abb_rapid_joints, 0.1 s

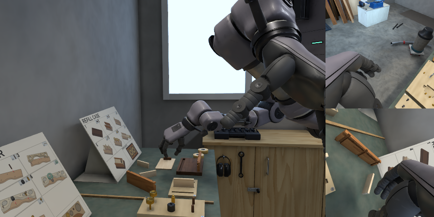R joints -19 5 111 -24 -56 7, 372 -375 104, -1 -42 -91, 100 -8 2, 29, tips 15 25 124, 22 69 126, 5 69 125, -11 40 66, -27 38 59. L joints 33 5 94 -35 -108 118, 572 420 367, 63 13 -77, 49 -84 25, 96, tips 15 12 123, 26 -105 124, 5 -106 125, -16 -106 122, -40 -102 103. Torso joints 668. Base. Camera 793 647 439, -35 -93 -13, -93 36 -2
T_ROB_R: MoveAbsJ [-18.7,4.5,110.6,-24.2,-56.3,6.5], vmax, fine, tool0;
T_ROB_R: g_MoveTo 29.4;
T_ROB_R: Set_thumb [14.9,24.7,124.4];
T_ROB_R: Set_index [22.4,69.1,125.6];
T_ROB_R: Set_middle [5.0,69.0,125.4];
T_ROB_R: Set_ring [-11.3,40.5,65.6];
T_ROB_R: Set_little [-27.0,37.6,59.4];
T_ROB_L: MoveAbsJ [32.9,4.5,94.5,-35.2,-107.6,118.4], vmax, fine, tool0;
T_ROB_L: g_MoveTo 96.0;
T_ROB_L: Set_thumb [15.0,12.0,123.1];
T_ROB_L: Set_index [25.9,-105.4,124.4];
T_ROB_L: Set_middle [5.0,-106.2,125.3];
T_ROB_L: Set_ring [-16.1,-106.3,121.7];
T_ROB_L: Set_little [-39.7,-102.0,103.2];
Set_torso [667.7];
Set_base [0.0,0.0,0.0];

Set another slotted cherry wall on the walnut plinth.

T_ROB_R: MoveAbsJ [-12.0,4.2,106.5,-17.3,-54.8,-5.2], vmax, fine, tool0;
T_ROB_R: g_MoveTo 29.5;
T_ROB_R: Set_thumb [15.0,24.4,124.4];
T_ROB_R: Set_index [22.1,69.0,125.6];
T_ROB_R: Set_middle [5.0,69.1,125.3];
T_ROB_R: Set_ring [-11.6,40.8,65.4];
T_ROB_R: Set_little [-27.1,37.6,58.7];
T_ROB_L: MoveAbsJ [32.9,4.6,94.5,-35.1,-107.7,118.4], vmax, fine, tool0;
Set_base [-0.2,-0.1,0.0];
